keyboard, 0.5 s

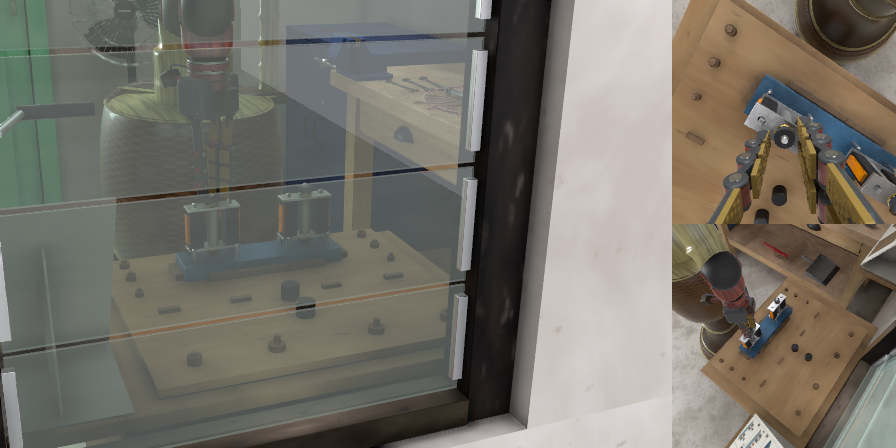R -188 437 1361, 0 100 0, 53 0 85, 28. Base. Camera 596, 1 34 94, 100 -2 0

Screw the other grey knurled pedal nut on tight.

> q60
